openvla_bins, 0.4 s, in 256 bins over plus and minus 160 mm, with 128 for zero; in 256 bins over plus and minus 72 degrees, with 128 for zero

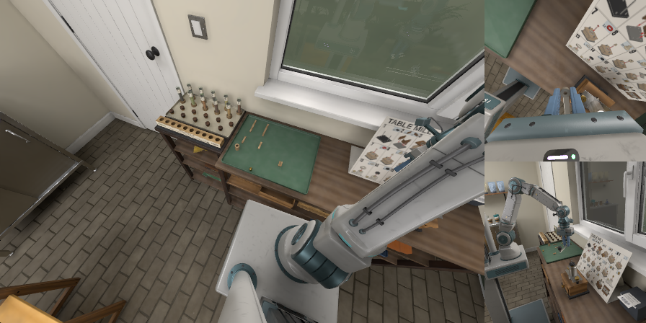R 573 23 579, -1 50 86, 94 -28 18, 19. Base. Camera 754, 0 -50 -87

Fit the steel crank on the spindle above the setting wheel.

181 171 109 128 102 84 0 128 128 128
